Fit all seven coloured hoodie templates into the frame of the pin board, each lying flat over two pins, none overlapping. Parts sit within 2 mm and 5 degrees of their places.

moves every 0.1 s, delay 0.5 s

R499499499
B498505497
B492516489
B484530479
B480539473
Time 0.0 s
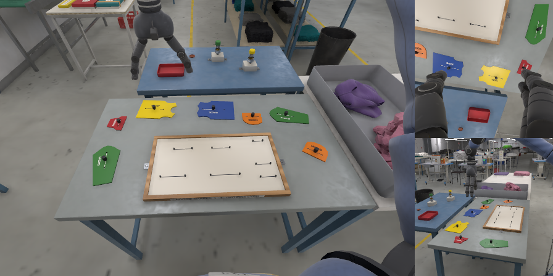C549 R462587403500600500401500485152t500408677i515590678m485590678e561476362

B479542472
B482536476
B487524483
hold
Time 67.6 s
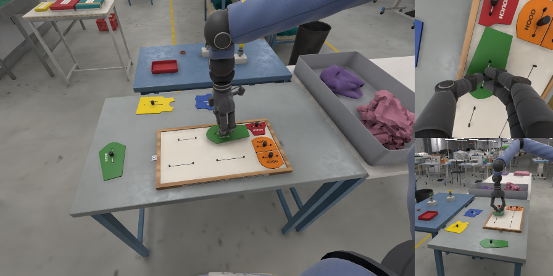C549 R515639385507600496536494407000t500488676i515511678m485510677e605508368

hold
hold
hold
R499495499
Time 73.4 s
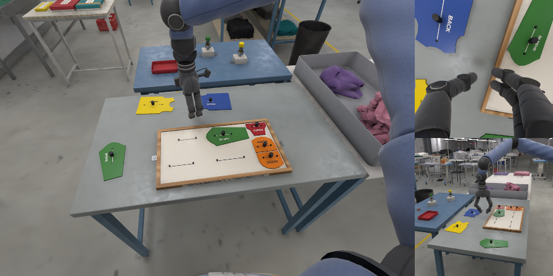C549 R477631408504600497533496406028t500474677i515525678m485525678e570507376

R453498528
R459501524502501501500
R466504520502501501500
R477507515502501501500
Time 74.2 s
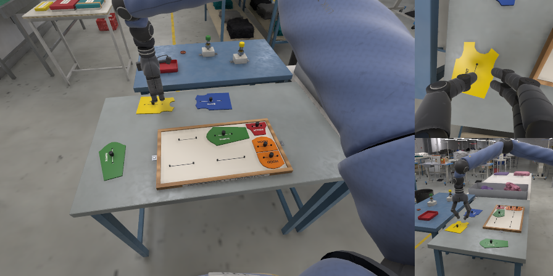C549 R440632432501600498530498405028t500474677i515525678m485525678e528515376

R500500499
hold
hold
R499504499t500501500m500499500
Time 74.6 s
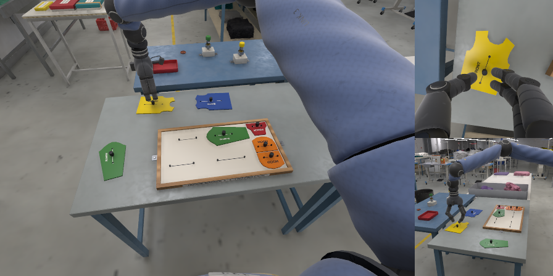C549 R436635435500600499529499404028t500474677i515525678m485525678e523519375

R499509499t500504499i500497499m500497499
R499513499t500504500i500497500m500496500
R500514499t500502499m500498499
R500512498t500505498i500496499m500496499
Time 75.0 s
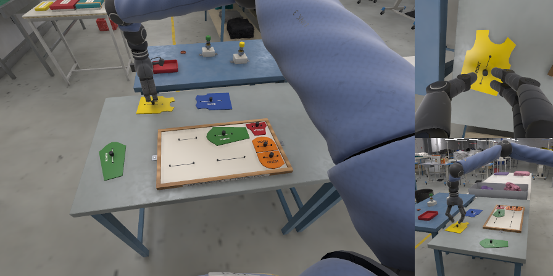C549 R436636435500600500529500404028t500474677i515525678m485525678e524519376

R500507499t500501500i500501500m500499500
R499503499t500502500i500499500m500498500
Rt500504499i500497499m500497499
Rt500499500i500501500m500501500
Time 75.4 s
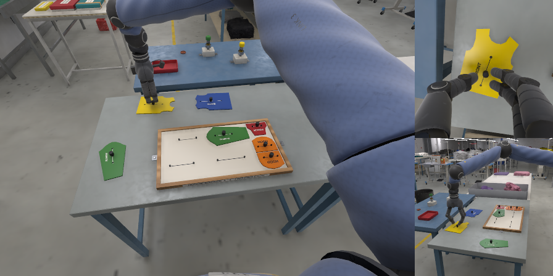C549 R436640435500600500529500404022t500477676i515522678m485522678e523522376

R500498499t500501500i500499500m500499500
Rt500500501i500499501m500499501
Rt500502501i500497501m500497501
Rt500503501i500496501m500496501
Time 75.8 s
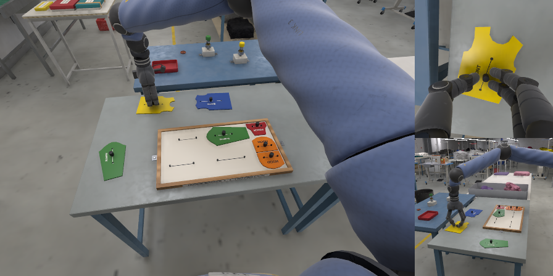C549 R436644435500600500529500404018t500480676i515521678m485520678e523524377

Rt500504500i500495500m500495500
Rt500504500i500494500m500495500
Rt500505500i500494500m500494500
Ri500494500m500495500
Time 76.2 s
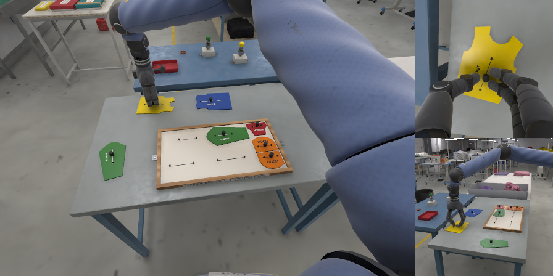C549 R436643435500600500529500404015t500482676i515519678m485518678e523524377

Rt500499500i500494500m500499500
Rt500502499i500498499m500497499
Rt500505498i500498498m500495498
Ri500499498m500496498
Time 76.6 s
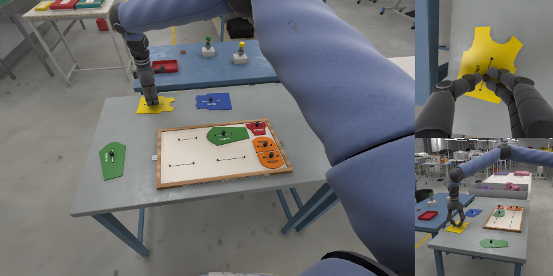C549 R436643435500600500529500404006t500486676i515514678m485513678e523524377

hold
Ri500497499
hold
hold
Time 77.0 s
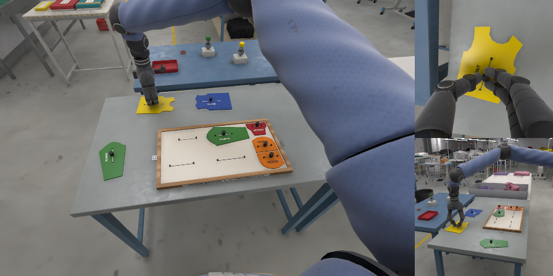C549 R436644435500600500529500404001t500487676i515510678m485511678e523524377

R499494499
R499488499
R499481498
R500476497
R502474493t500505498m500495498e503485497
R505477487500499500500i500497499e509484498
R510481478t500506498i500496499e519485500
R515487468499499500500e527488502
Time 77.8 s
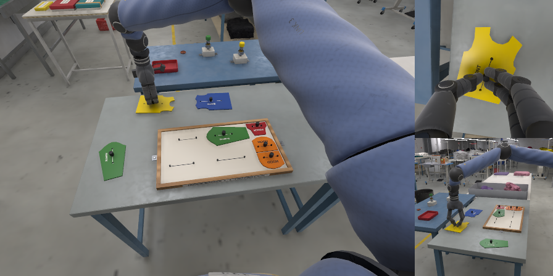C549 R436641435500600500529500404001t500487676i515510678m485511678e524521376

R519492458499498500500
R522496451
R524499448499498500500
R524499448
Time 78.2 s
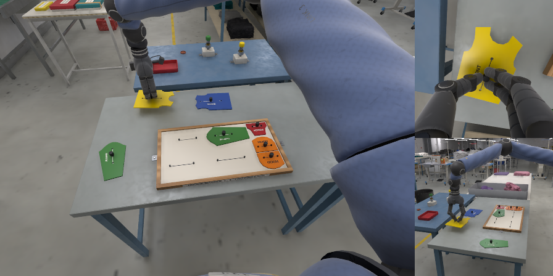C549 R439630430500600501530501405000t500488676i515510678m485511678e530513376

R524499448499498500500e532496500
R523499447e528496499
R523499447499499499500e526498499
R524499448498498499500e525499499
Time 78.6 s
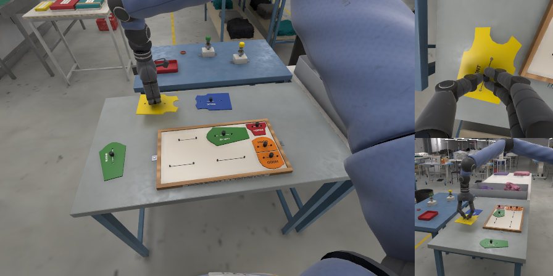C549 R448629411499600501532501405000t500488676i515509678m485511678e546509377

R524499448e524498498
R524499448499499500500e523500498
R524499447499498500500e520499497
R523500448
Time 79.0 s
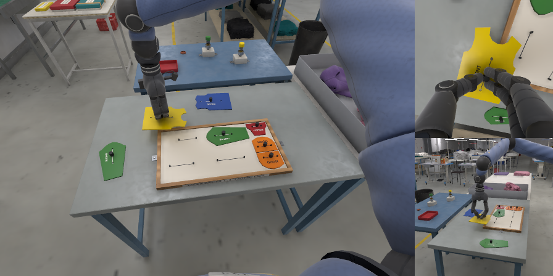C549 R457629391499600501534501406000t500488676i515509678m485511678e560507376

R520503455499498499500
R516507463
R511512474
R507514483
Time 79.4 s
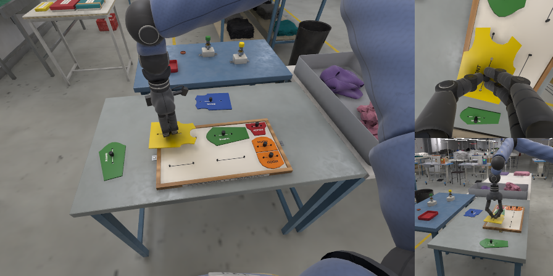C549 R467629369499600501536501407000t500488676i515509678m485511678e570505375

R503512491499499500500
R500509496
R500504499
hold
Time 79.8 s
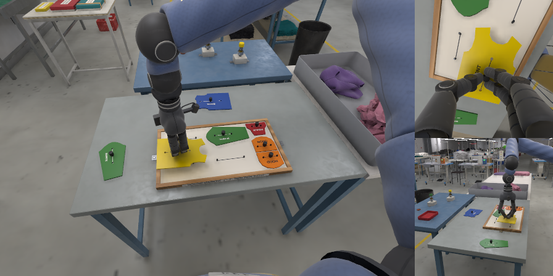C549 R475631352499600501539501408000t500488676i515509678m485511678e573507376

hold
hold
hold
R499499499
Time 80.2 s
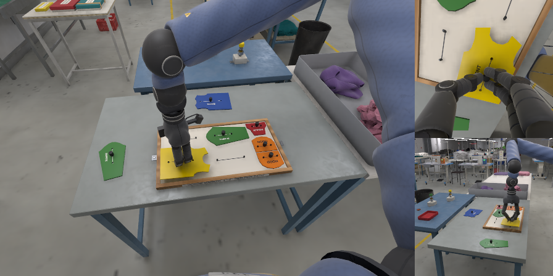C549 R477636349499600500539500408000t500488676i515509678m485511678e573510377

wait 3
R499499499500500499500
R498501499499500497500
R497502500499500496500e487497501
R497502500499500496500
R498502500499500497500
R500503499500500498500
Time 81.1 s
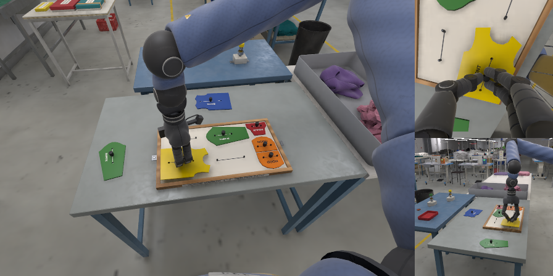C549 R477636349499600499539500408000t500488676i515509678m485511678e573510377

R500503499
R499504499
R499504499
R499504499
